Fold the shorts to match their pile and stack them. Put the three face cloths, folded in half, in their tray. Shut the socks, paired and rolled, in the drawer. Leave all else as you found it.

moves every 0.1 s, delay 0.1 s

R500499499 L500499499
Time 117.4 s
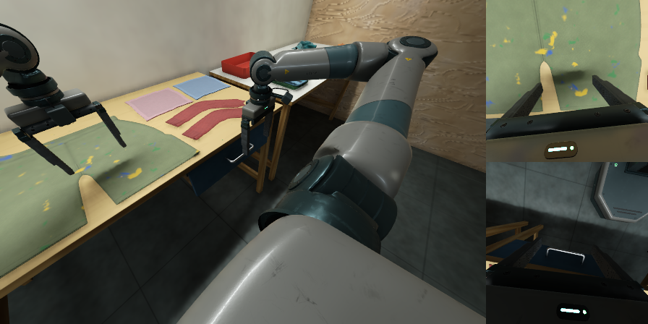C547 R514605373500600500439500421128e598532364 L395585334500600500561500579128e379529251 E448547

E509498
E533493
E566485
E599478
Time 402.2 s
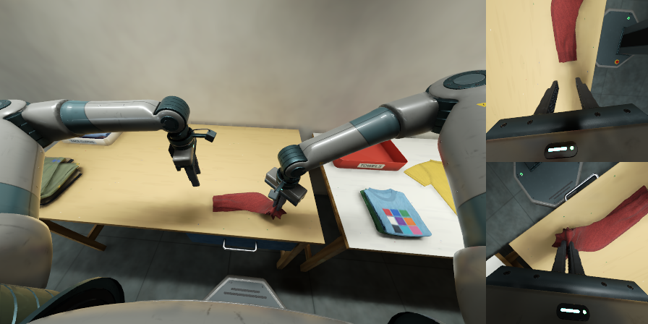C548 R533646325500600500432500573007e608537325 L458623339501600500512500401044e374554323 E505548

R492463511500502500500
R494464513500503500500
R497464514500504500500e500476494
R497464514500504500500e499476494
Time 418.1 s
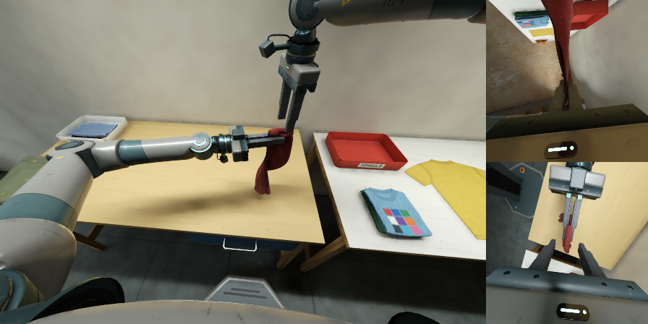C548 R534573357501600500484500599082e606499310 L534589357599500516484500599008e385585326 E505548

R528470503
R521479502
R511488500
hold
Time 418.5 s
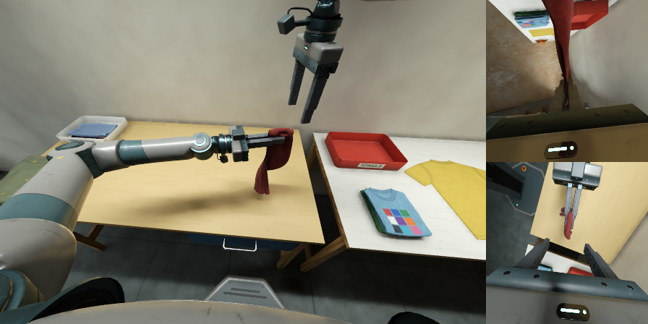C548 R542565358500600500484500599090e610497307 L534589357599500516484500599008e385585326 E505548

hold
hold
hold
hold
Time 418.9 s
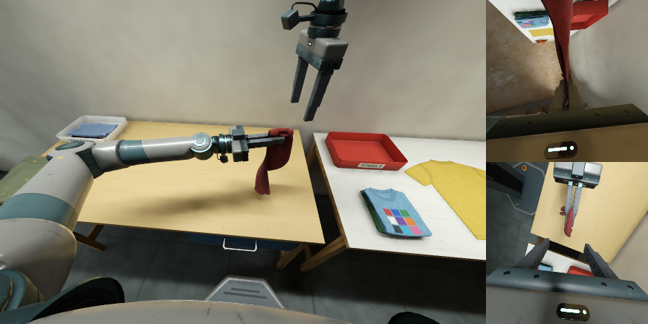C548 R543564358501600500484500599090e610496307 L534589357599500516484500599008e385585325 E505548

L500499498511500502500
L500499498522500503500
L500499499530500505500
L500499499533500505500
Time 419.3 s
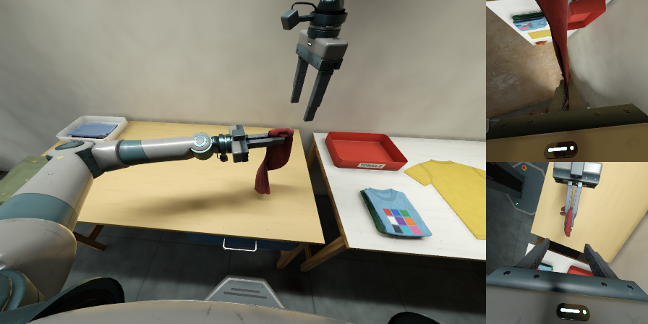C548 R543564358501600500484500599090e610496307 L534589357599500516484486598008e385585325 E505548

L501499499533500505500
L501499499533500505500
L501499498533500506500
L500499498534500506500
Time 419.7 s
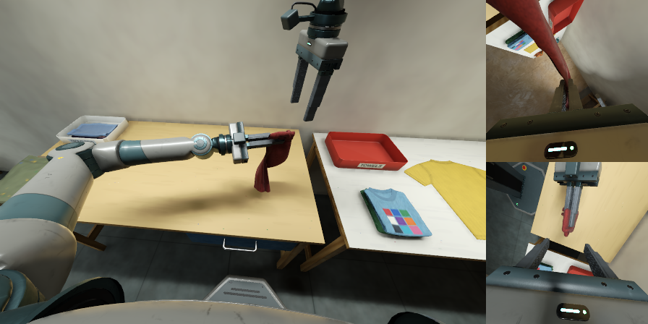C548 R543564358501600500484500599090e610496307 L534589357599500516486450585008e385585326 E505548

L500498498534500506500
L500498499534500505500
L500498499534500505500
L500499499533500505500
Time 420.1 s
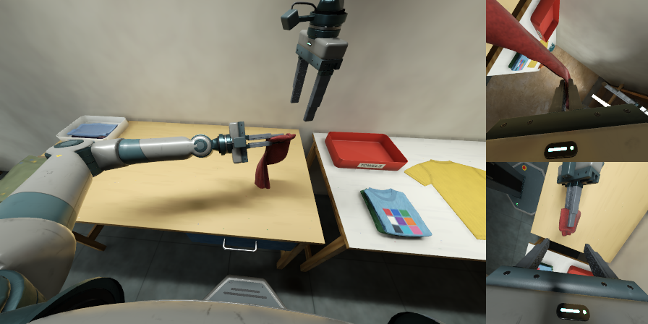C548 R543564358501600500484500599090e610496307 L534589357599500516490421560008e385584326 E505548

L501498498533500506500
L501499498533500506500
L501498498534500506500
L501499498534500505500
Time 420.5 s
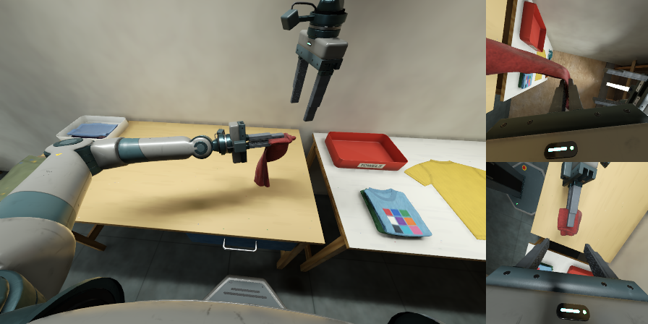C548 R543564358501600500484500599090e610496307 L534589357599500516496403526008e385581327 E505548

L501499498534500505500e501494503
L501499497533500505500
L501498497533500506500e502485506
L501498497533500506500e502484506
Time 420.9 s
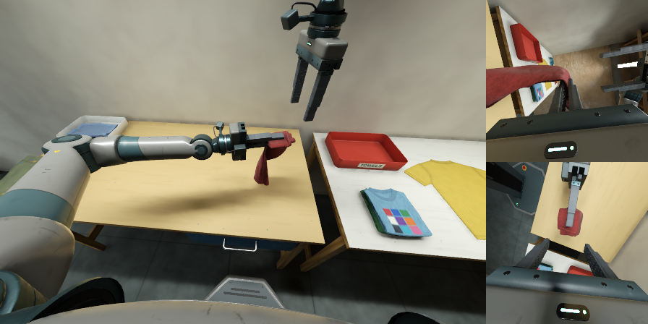C548 R543564358501600500484500599090e610496307 L534589358599500516502401487008e385579328 E505548

L501498497534500506500e503481507
L501498497534500506500
L501499498534500505500
L501499498533500505500e504491504
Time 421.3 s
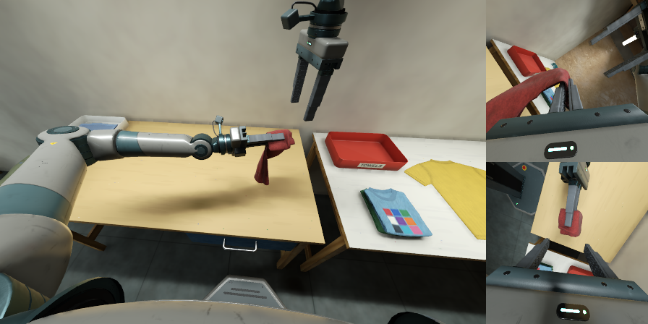C548 R543564358501600500484500599090e610496307 L534589357599500516508413451008e386573329 E505548

L501499498533500505500
L501499497533500506500
L501499498534500506500
L501499498534500506500
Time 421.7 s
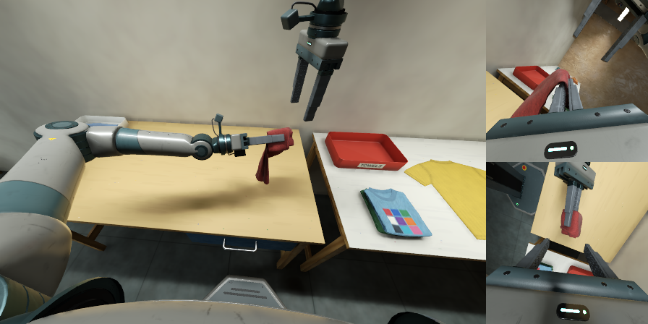C548 R543564358501600500484500599090e610496307 L534589357599500516513438423008e386570330 E505548

L501498498534500505500
L501498498534500505500e503493503
L501499497534500505500
L500499498533500506500
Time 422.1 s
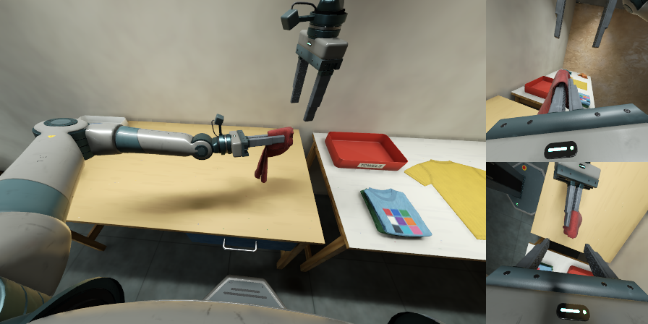C548 R543564358501600500484500599090e610496307 L534589358599500516515473405008e387569331 E505548

L500499498533500506500
L500498498533500506500e503492503
L501499498534500505500
L501499498534500505500
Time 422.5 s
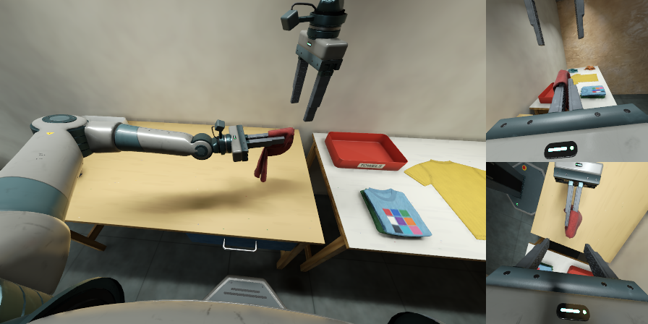C548 R543564358501600500484500599090e610497307 L534589357599501516516511402008e387566331 E505548

L501499498534500505500e503493503
L501499498534500505500
L501499498534500505500
L500499498534500505500
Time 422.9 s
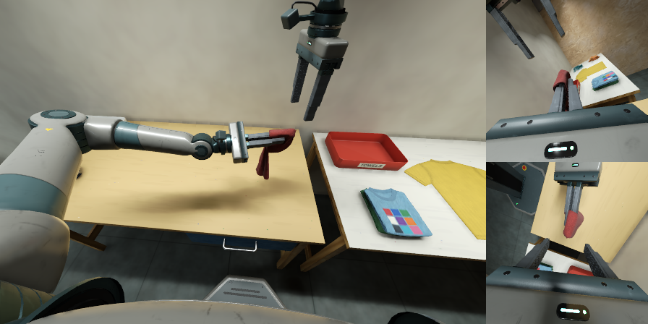C548 R543564358501600500484500599090e610496307 L534589357599500516514548414008e388564332 E505548

L500499498534500506500e502493502
L500499498533500506500
L501498498533500506500
L501499498533500505500
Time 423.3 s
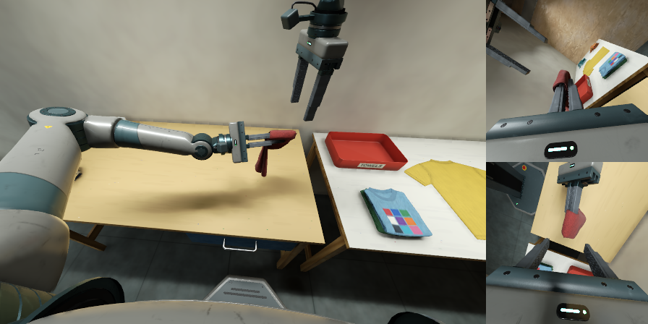C548 R543564358501600500484500599090e610496307 L534589357599500516510578438008e388562333 E505548

L501499498534500505500
L500499498534500505500
L500498498534500505500
L500498498532500505500
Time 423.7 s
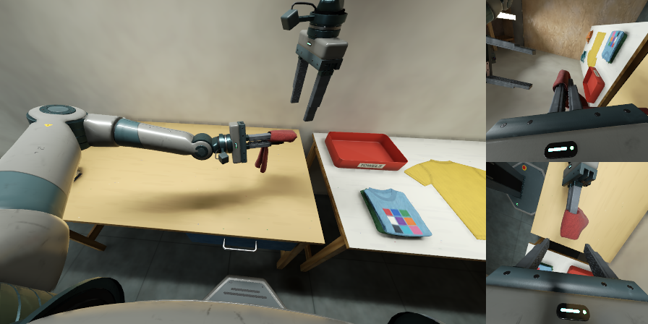C548 R543564358501600500484500599090e610496307 L534589357599500516504596472008e388562333 E505548

L501499498523500504500
L501499498513500502500
hold
hold
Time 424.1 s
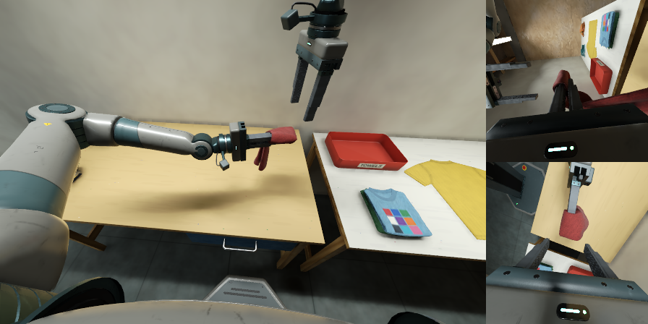C548 R543564358501600500484500599090e610496307 L534589357599500516500600496008e388561333 E505548

hold
hold
hold
hold
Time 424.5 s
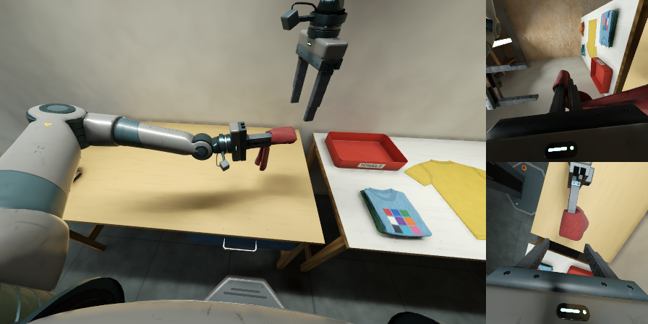C548 R543564358501600500484500599090e610496307 L534589357599500516500600496008e388561333 E505548

hold
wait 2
L501499497
L501499496503500501500
L501500494507502502500
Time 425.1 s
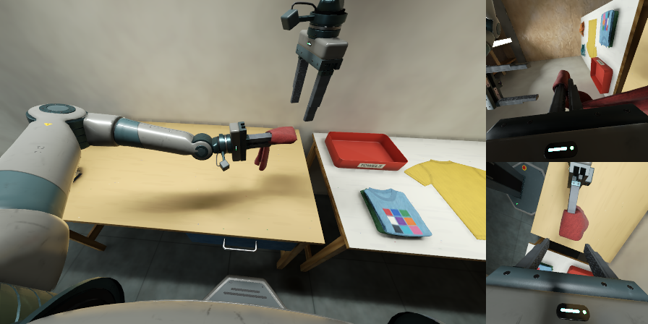C548 R543564358501600500484500599090e610496307 L534589357599500516500600497008e388561333 E505548

L502502492512503504500e500502500
L502504490520505506500e500502500
L502507489529506509500e500501500
L501509489540508511500e501497501
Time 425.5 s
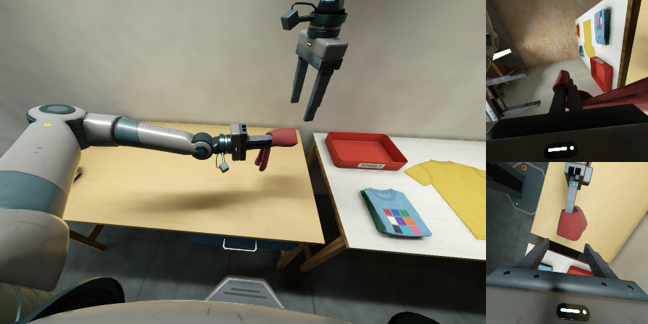C548 R543564358501600500484500599090e610497307 L534591355599504511494598517008e388562333 E505548

L501511491548508513500e502499501
L500511494554508513500e499505499
L499511497557507512500e499510498
L498511500559507511500e497516496
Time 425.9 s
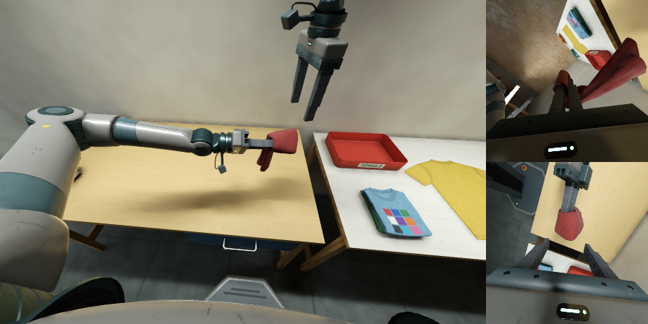C548 R543564358501600500484500599090e610496307 L534594353599513507485571569008e387564332 E505548

L498511503558506510500
L498510506554506508500
L498509509549505507500
L497508511543504505500
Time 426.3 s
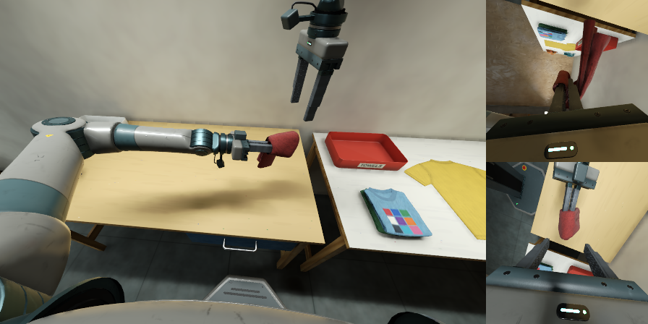C548 R543564358501600500484500599090e610496307 L534598355598518510487515598008e386569331 E505548

L496508512535502504500
L496507512528501503500
L496505509519501502500
L498502506511500501500
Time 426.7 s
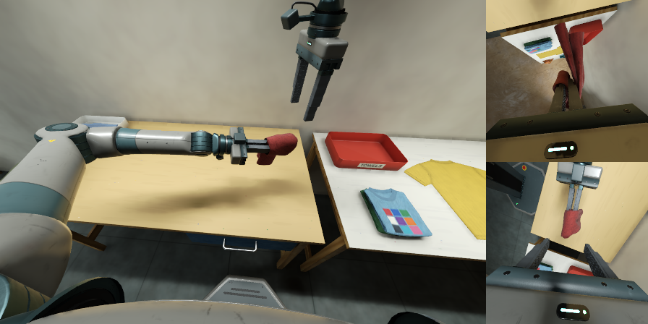C548 R543564358501600500484500599090e610496307 L532601359597517514489480597008e386573329 E505548

hold
L500499500502500500500
hold
hold
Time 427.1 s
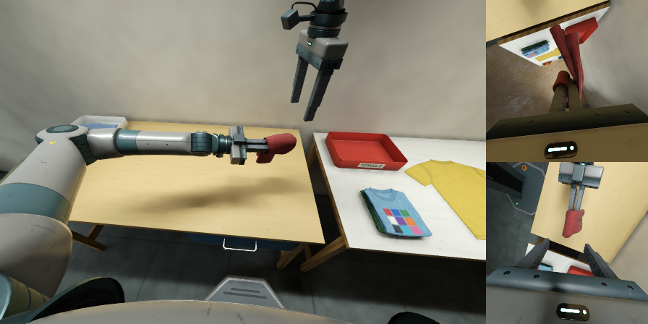C548 R543564358501600500484500599090e610496307 L532601360597517515489476596008e385574329 E505548

hold
hold
hold
hold
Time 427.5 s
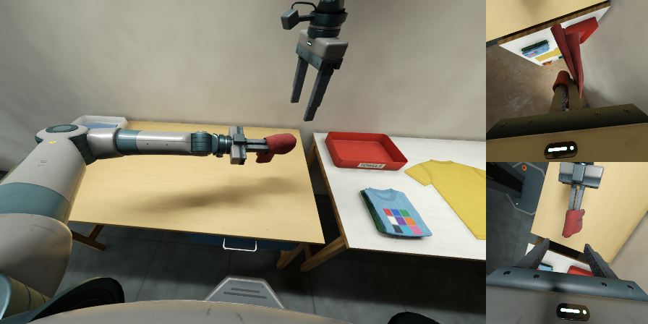C548 R543564358501600500484500599090e610496307 L532601360597517515489476596008e385574329 E505548

hold
hold
hold
hold
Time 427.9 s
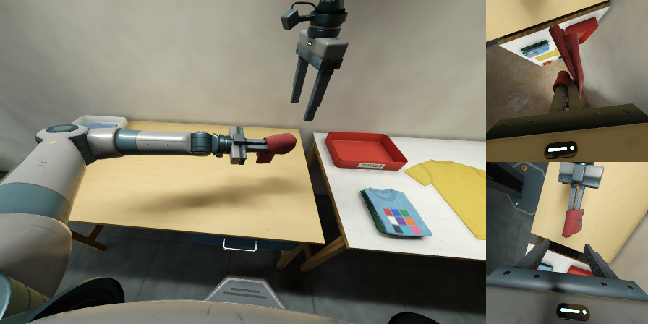C548 R543564358501600500484500599090e610496307 L532601360597517515489476596008e385574329 E505548

hold
hold
hold
hold
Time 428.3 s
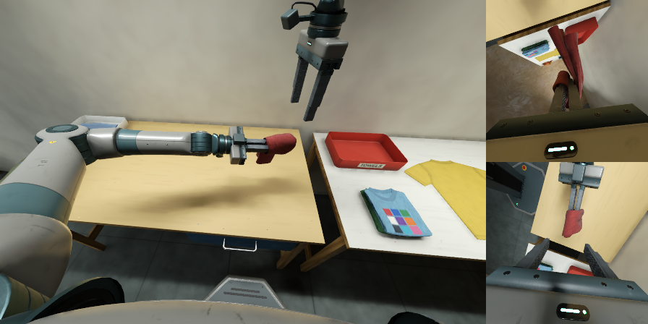C548 R543564358501600500484500599090e610496307 L532601360597517515489476596008e385573329 E505548

hold
hold
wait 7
L500499498502500501500
L500500498504501502500
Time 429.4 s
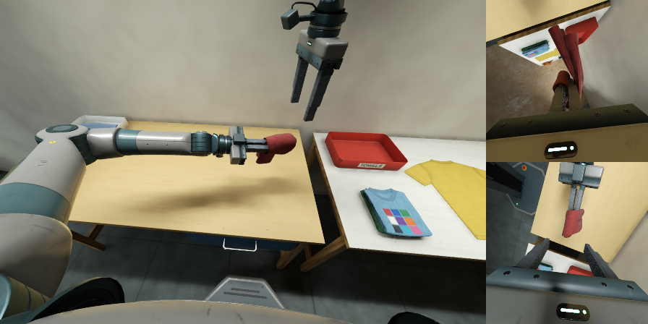C548 R543564358501600500484500599090e610496307 L532601360597517515489475596008e385573329 E505548

L500500498506502503500
L501500499509503503500
L501500499512504504500
L500501499515505505500
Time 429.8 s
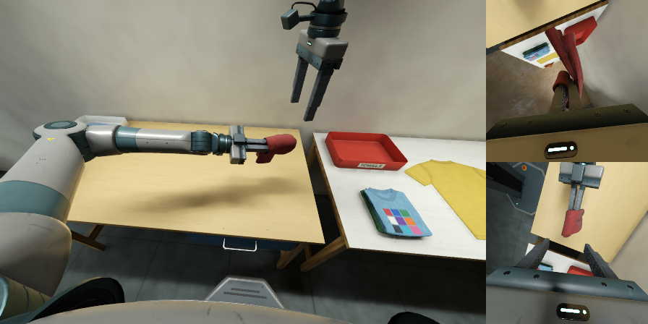C548 R543564358501600500484500599090e610496307 L532601360597519514493467594008e386570330 E505548

L500500499519506507500
L500501498522506508500
L500501499526507508500
L500501499530507509500
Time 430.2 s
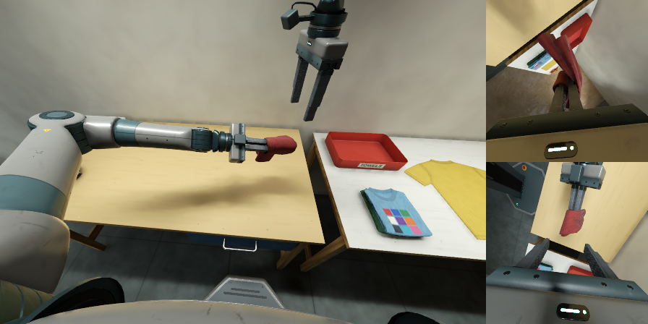C548 R543564358501600500484500599090e610496307 L532602360596524512503445584008e387564332 E505548

L499500499533508509500
L499500499535508509500
L499500500537509508500e505486504
L500499500539509507500
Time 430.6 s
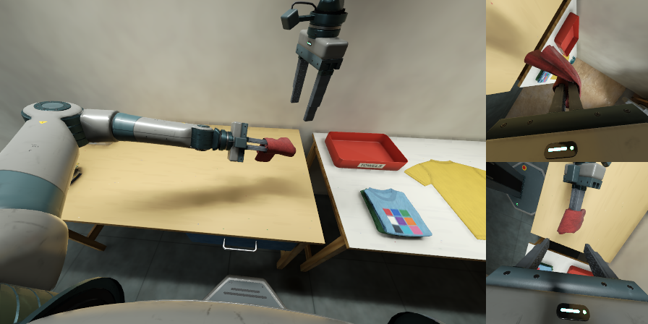C548 R543564358501600500484500599090e610496307 L532602360595528514516419557008e388559333 E505548

L500499500540509507500
L501498500541509506500e503495502
L501498499539509505500
L501498499537508503500e500504500
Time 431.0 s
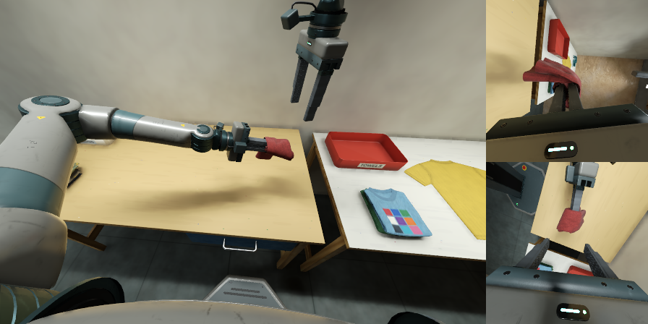C548 R543564358501600500484500599090e610496307 L532602360594528517526404514008e389557334 E505548

L500497499534508502500
L500497499531508501500e498513498
L500497498528507500500
L501497498525507500500
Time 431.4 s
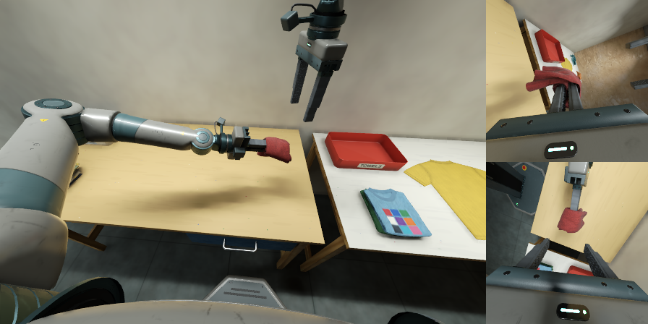C548 R543564358501600500484500599090e610497307 L532602360596523518527407476008e388559333 E505548

L501497498521506500500e496520496
L501498498517505500500
L500498498514504499500
L500499497512504499500
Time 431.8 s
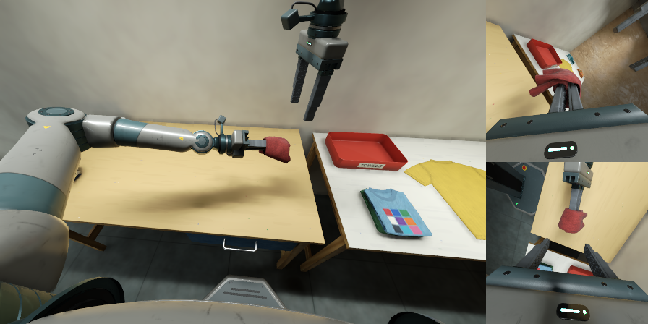C548 R543564358501600500484500599090e610496307 L532601360597520516525414455008e387565332 E505548

L500498497509503499500
L501498498506502499500
L501498498504501499500
hold
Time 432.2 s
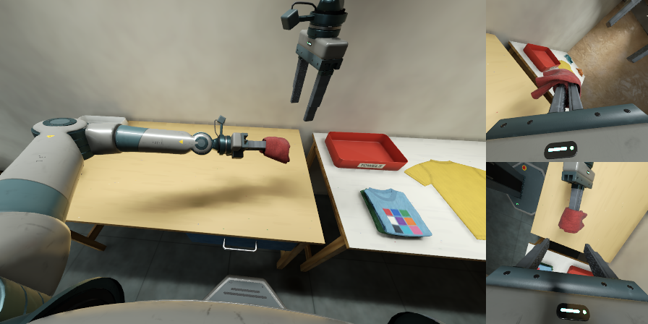C548 R543564358501600500484500599090e610496307 L532601360597517515523418447008e386570330 E505548

hold
hold
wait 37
L500499498502501501500
L500499498504501501500
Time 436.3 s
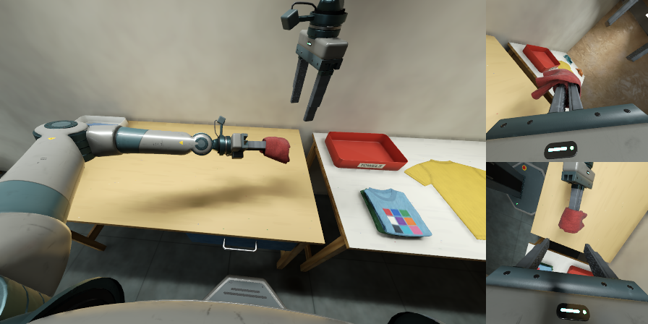C548 R543564358501600500484500599090e610496307 L532601360597517515523419446008e386571330 E505548

L501499498507502502500
L501499498509502503500
L501499497512503504500
L501498497515504504500
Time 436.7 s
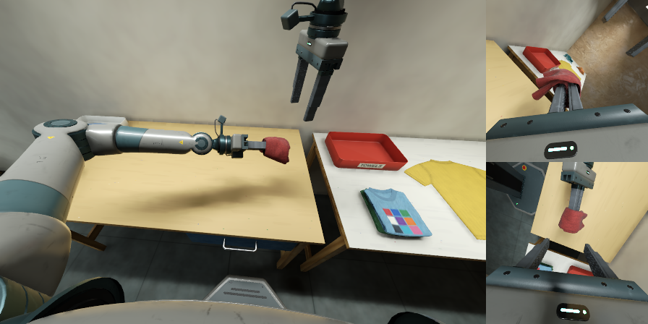C548 R543564358501600500484500599090e610496307 L532601360597518515523424439008e386569331 E505548

L501499497519505505500
L501499497523506506500
L501499496524506506500
L502499494519506504500e503504500
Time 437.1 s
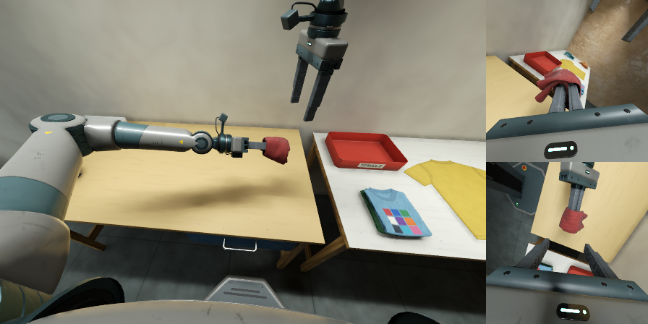C548 R543564358501600500484500599090e610496307 L532601359597521513523442422008e387565332 E505548

L502499495514504503500e499524495
L500499498512502502500e497540490
L499499501520503504500
L499500500530504505500e500513497
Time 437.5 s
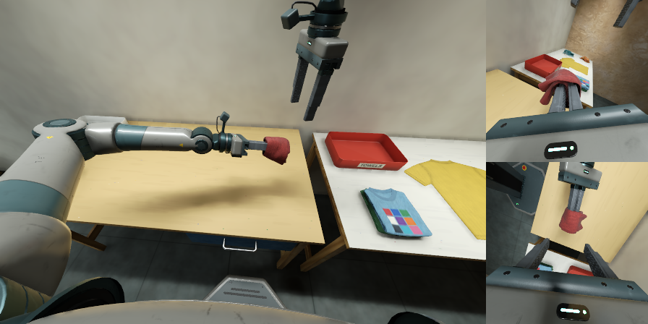C548 R543564358501600500484500599090e610496307 L532602359597523513521458412008e386573329 E505548

L500499499535506505500
L501500498535507505500
L501499498533507504500e502492503
L501498499532506503500e502496502
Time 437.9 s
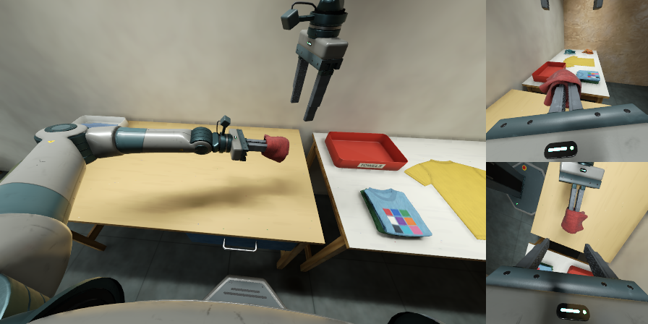C548 R543564358501600500484500599090e610496307 L532602359596523514516496401008e386572330 E505548

L500498499529505502500
L500499499527505502500
L500499499523505501500
L501499499521504501500
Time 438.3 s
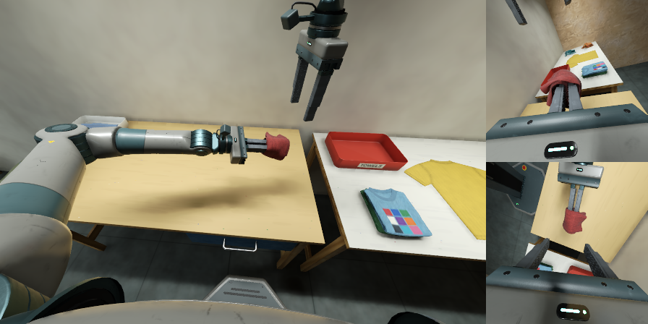C548 R543564358501600500484500599090e610496307 L532601360597520515510527404008e386573329 E505548

L501498499518504500500
L501498499514503500500
L500498499511502500500
L500499499508502500500
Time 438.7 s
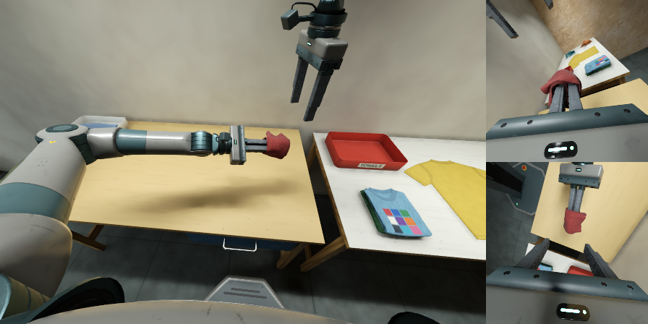C548 R543564358501600500484500599090e610496307 L532601360597518515506543410008e386573329 E505548

L500499499506501500500
hold
hold
hold
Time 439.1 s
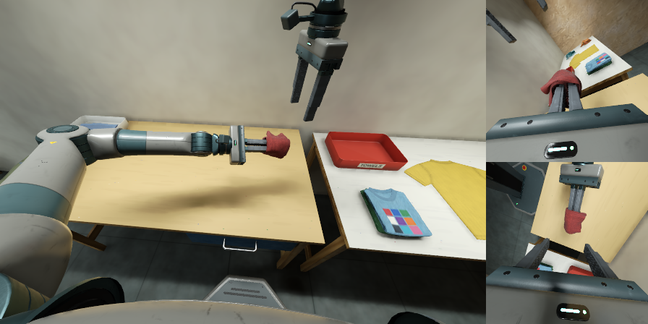C548 R543564358501600500484500599090e610496307 L532601360597517515505548412008e386574329 E505548

hold
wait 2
R500500499501500501495
R500507497504500502500
R499514496507501504500
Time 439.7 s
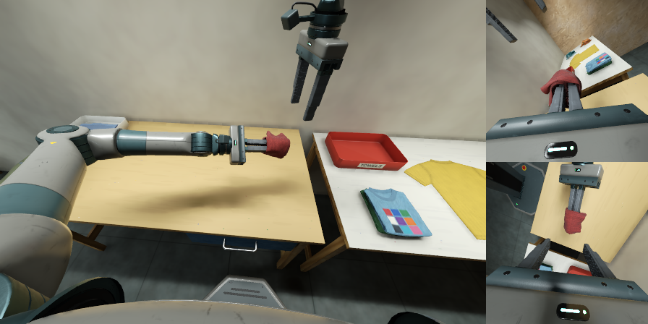C548 R543565358500600501484499599085e611497306 L532601360597517515505548412008e386574329 E505548

R499519494510501506500
R498521494512501506500
R498521494512501507500
R497521494512501507497
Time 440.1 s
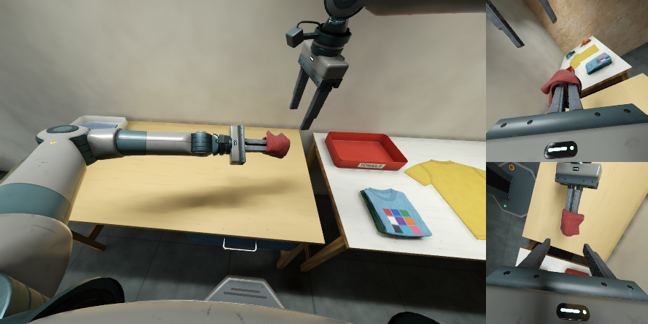C548 R542572357494599513486486598085e618500303 L532601360597517515505548412008e385574329 E505548

R497521494512501507500
R498521494512501506500e519511491
R498521493511501506500e518511491
R497521493511501507500e517512492
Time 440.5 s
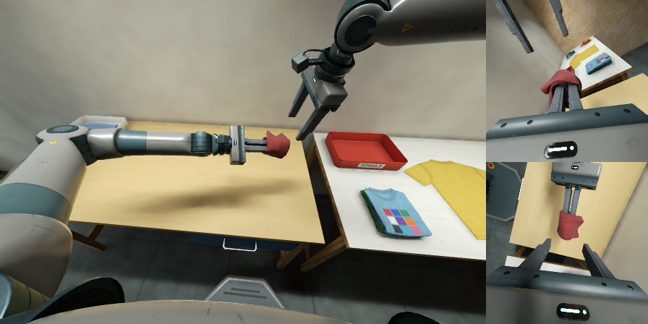C548 R541579356487595527488472595082e625503300 L532601360597517515505548412008e385574329 E505548

R497520493511501507500
R498520493512501507500
R498521493512501507500
R497520494511501506500
